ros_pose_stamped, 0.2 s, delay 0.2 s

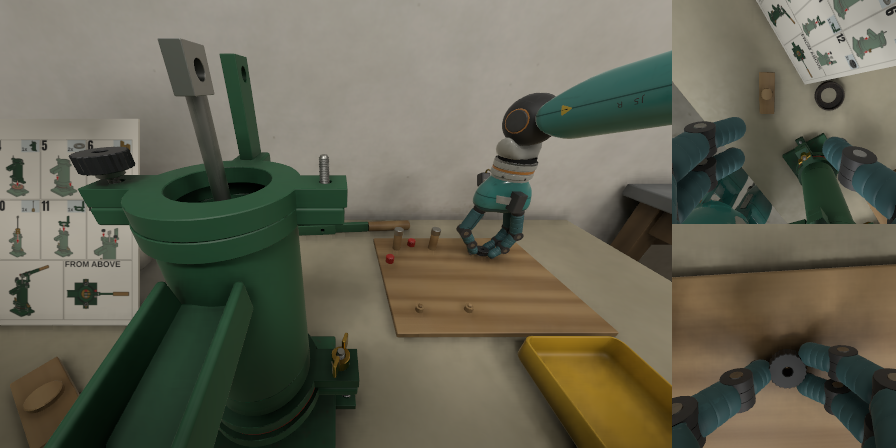R 588 -289 29, 1 1 -100, 0 -100 -1, 16, tips 0 -16 145, 12 18 146, -12 16 146. L 395 334 373, 0 0 -100, 82 -57 0, 52, tips 0 35 145, 12 -33 146, -12 -35 146. Base. Head 0 30. Camera 199 0 309, 87 0 -50, 0 -100 0
right_pose: {position: {x: 0.5877, y: -0.2893, z: 0.0285}, orientation: {x: -1.000, y: 0.001, z: -0.006, w: 0.003}}
right_gripper: {position: 0.0161}
right_thumb: {thumb_x: 0.0000, thumb_y: -0.0163, thumb_z: 0.1448}
right_index: {index_x: 0.0115, index_y: 0.0180, index_z: 0.1461}
right_middle: {middle_x: -0.0115, middle_y: 0.0157, middle_z: 0.1460}
left_pose: {position: {x: 0.3953, y: 0.3336, z: 0.3733}, orientation: {x: -0.886, y: -0.464, z: 0.000, w: 0.001}}
left_gripper: {position: 0.0522}
left_thumb: {thumb_x: 0.0000, thumb_y: 0.0352, thumb_z: 0.1452}
left_index: {index_x: 0.0115, index_y: -0.0335, index_z: 0.1465}
left_middle: {middle_x: -0.0115, middle_y: -0.0346, middle_z: 0.1461}
base: {forward: 0.0000, left: 0.0000, turn_left: 0.000}
head: {pan: -0.002, tilt: 0.525}

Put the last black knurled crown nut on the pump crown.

right_pose: {position: {x: 0.5856, y: -0.2863, z: 0.0515}, orientation: {x: -1.000, y: 0.009, z: -0.006, w: 0.003}}
right_gripper: {position: 0.0009}
right_thumb: {thumb_x: 0.0000, thumb_y: -0.0052, thumb_z: 0.1406}
right_index: {index_x: 0.0115, index_y: 0.0080, index_z: 0.1431}
right_middle: {middle_x: -0.0115, middle_y: 0.0088, middle_z: 0.1438}
left_pose: {position: {x: 0.3953, y: 0.3336, z: 0.3734}, orientation: {x: -0.886, y: -0.464, z: 0.000, w: 0.001}}
left_gripper: {position: 0.0520}
left_thumb: {thumb_x: 0.0000, thumb_y: 0.0350, thumb_z: 0.1452}
left_index: {index_x: 0.0115, index_y: -0.0341, index_z: 0.1463}
left_middle: {middle_x: -0.0115, middle_y: -0.0342, middle_z: 0.1461}
